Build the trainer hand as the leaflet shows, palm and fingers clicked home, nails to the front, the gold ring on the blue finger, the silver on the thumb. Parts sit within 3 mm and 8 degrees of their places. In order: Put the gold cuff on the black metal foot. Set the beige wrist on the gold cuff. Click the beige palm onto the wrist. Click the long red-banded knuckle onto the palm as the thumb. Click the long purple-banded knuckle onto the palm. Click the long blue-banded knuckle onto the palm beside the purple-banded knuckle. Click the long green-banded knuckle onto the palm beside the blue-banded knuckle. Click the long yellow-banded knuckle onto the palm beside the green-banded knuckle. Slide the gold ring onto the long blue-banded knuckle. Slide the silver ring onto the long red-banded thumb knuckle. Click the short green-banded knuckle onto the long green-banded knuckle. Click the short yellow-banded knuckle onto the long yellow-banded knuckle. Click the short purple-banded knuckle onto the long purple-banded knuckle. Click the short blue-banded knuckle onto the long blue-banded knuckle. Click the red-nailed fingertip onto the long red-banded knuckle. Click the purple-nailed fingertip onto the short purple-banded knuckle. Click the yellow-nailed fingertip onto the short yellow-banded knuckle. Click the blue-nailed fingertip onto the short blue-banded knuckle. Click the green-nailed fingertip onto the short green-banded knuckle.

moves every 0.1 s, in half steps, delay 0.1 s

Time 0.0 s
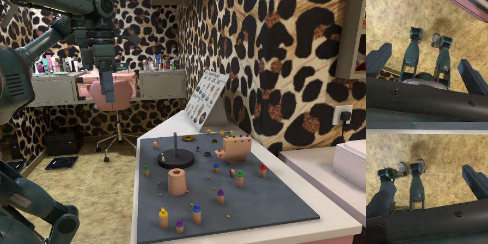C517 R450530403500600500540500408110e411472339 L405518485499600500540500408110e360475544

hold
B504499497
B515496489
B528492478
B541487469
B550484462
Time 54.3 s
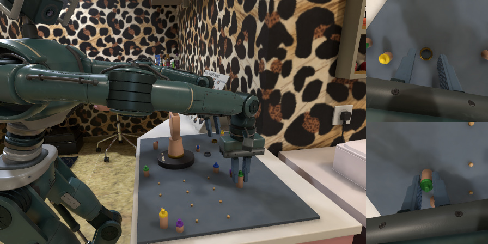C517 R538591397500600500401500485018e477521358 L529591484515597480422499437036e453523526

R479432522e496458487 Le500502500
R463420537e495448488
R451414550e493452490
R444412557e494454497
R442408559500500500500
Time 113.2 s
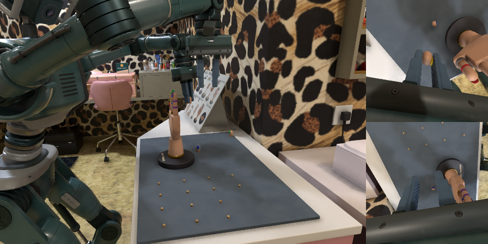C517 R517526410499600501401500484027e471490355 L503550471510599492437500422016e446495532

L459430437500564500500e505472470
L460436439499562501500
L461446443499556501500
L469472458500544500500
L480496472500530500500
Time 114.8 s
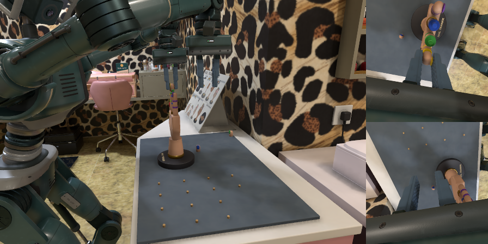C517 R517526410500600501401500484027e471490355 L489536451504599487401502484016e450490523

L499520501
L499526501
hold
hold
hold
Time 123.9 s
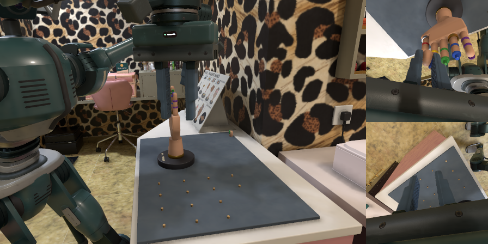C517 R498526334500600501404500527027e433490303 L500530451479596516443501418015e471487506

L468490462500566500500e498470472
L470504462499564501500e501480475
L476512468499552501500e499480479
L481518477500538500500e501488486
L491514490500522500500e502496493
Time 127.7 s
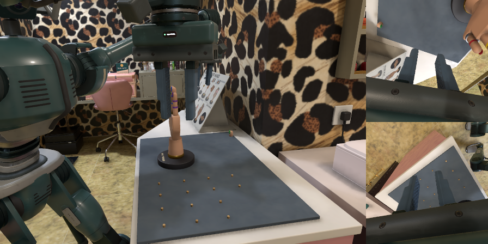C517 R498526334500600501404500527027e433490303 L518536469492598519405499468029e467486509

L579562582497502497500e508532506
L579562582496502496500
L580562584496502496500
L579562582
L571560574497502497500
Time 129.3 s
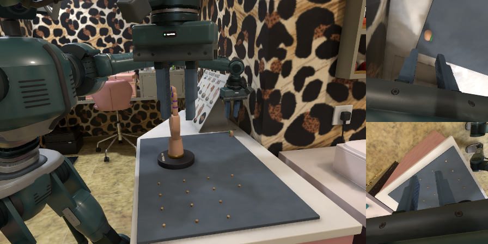C517 R498526334500600501404500527027e433490303 L549577503494599514405499470029e479508503

L500574500500502500500
L500576500
L500566500
L500548500500500500471
L500524500
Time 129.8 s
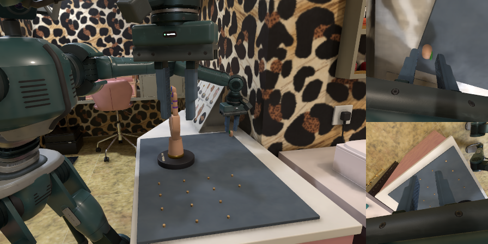C517 R498526334500600501404500527027e433490303 L549594503494599514404498471029e480518501

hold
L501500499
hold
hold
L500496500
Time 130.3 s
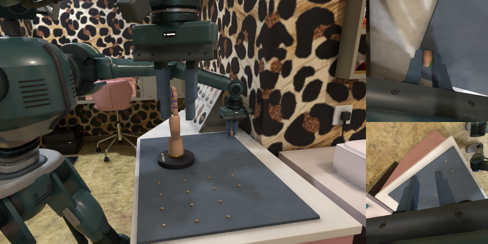C517 R498526334500600501404500527027e433490303 L549598503494599514404498471016e481520500

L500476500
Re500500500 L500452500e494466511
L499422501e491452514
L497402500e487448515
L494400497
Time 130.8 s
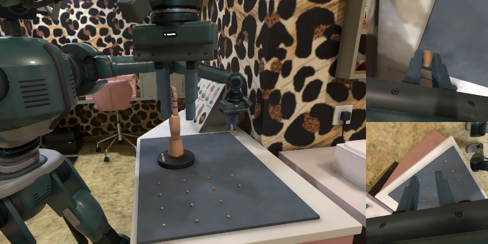C517 R498526334500600501404500527027e433490303 L549588503495599514404499471017e480513502

L488412490500502500500
L469428469
L447442448501504501500
L432446435
L425444428499504501500e465466533
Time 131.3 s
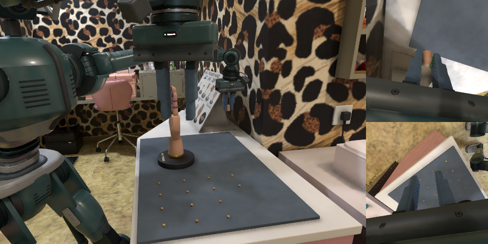C517 R498526334500600501404500527027e433490303 L543565496496599515404500473016e473502509

L421442426499504501500
L420442425500504503500
L422440425500506503500
L422440425
L422442425499504501500e490468495
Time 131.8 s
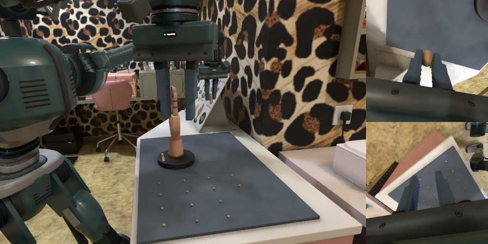C517 R498526334500600501404499527027e433490303 L523549477497599515403500477016e465495516

L421442423499504501500e493464490
L421442423499504501500e498464483
L422444425500506503500e501464477
L426450429e504464472
L435462435500504503500e504466472
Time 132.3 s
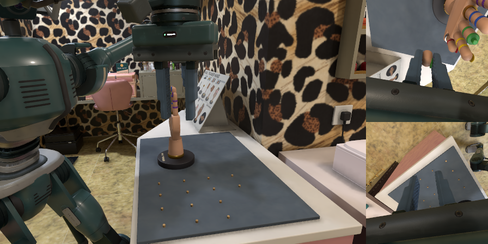C517 R498526334500600501404500527027e433490303 L502532457498599515402501481016e464485513

L452486451e504478480
L470508470497502503500
L488510487
L496504496
L499500499500500500500
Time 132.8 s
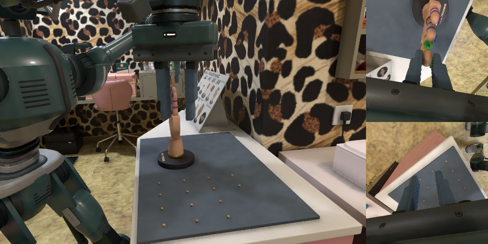C517 R498526334500600501404500527027e433490303 L490529446497599515401500483016e465481508

hold
L501502499
L501514499500500497500
L500524500499500496500
L500524500
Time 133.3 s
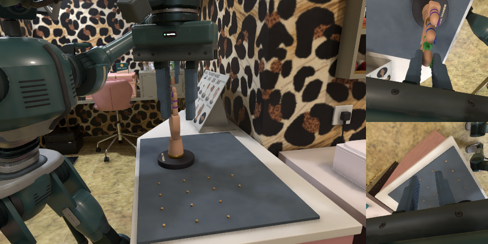C517 R498526334500600501404500527027e433490303 L490530446498599515401501483016e465481508

L501518501
L500514500
L500516500
L500520500
L500526500
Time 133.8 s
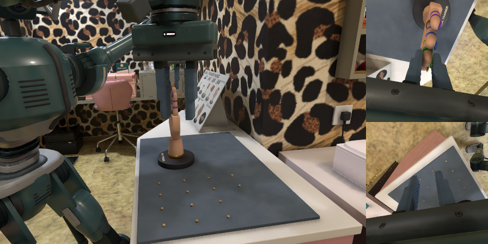C517 R498526334500600501404500527027e433490303 L490534446500599514401502483016e465483509

L500524500
hold
hold
L500508500
L500502500501500501510
L500500500500500500509
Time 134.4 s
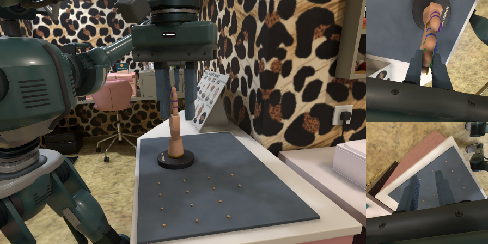C517 R498526334500600501404500527027e433490303 L490536446500599514401502483016e466484510

hold
hold
L500496500
L499476499500500503500e496486496
L500452500500500506500e492478494
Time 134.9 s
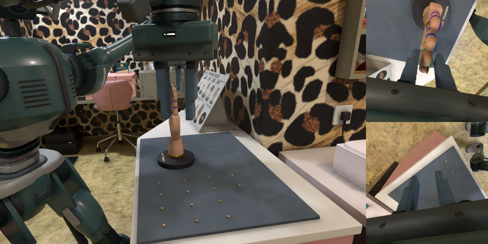C517 R498526334500600501404500527027e433490303 L490535446500599514401502483025e466484510

L501442507
L505446520499500501500
L514470550496500498500
L521500582493500498540
L526532599493500498540
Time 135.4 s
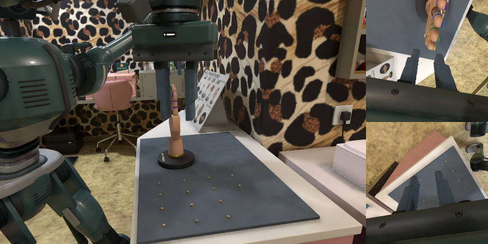C517 R498526334500600501404500527027e433490303 L492523454498599512401500483025e462482512

L527554600493500498540e458568569
L526568599493500498540e451570565
L526572599493500498540e450568555
L523570593493500498540
L522562583494500500533
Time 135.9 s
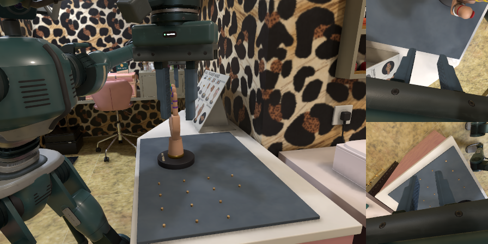C517 R498526334500600501404500527027e433490303 L499539481499600504401500483041e450500530

L517544560496500498500
L513528540
L505514520
hold
hold
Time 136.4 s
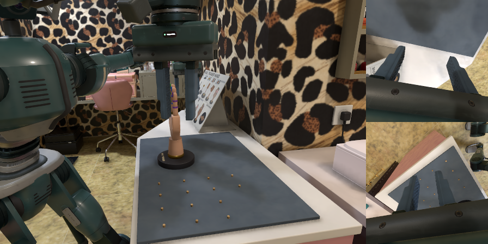C517 R498526334500600501404500527027e433490303 L502548493499600502401500483070e443509535

L501500499500500500500
hold
L500500500
hold
hold
hold
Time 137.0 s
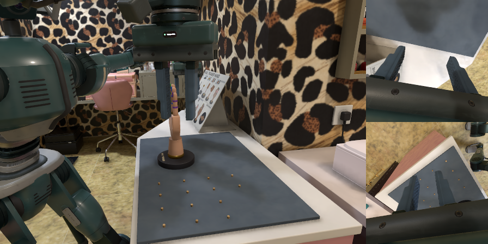C517 R498526334500600501404500527027e433490303 L502548493499600502401500483070e443509535

hold
hold
hold
hold
hold
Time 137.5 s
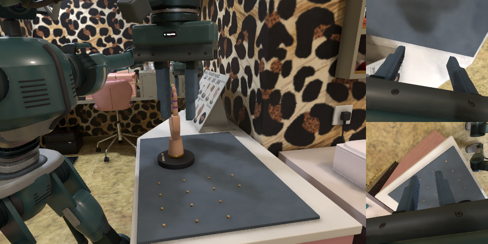C517 R498526334500600501404500527027e433490303 L502548493499600502401500483070e443509535

done
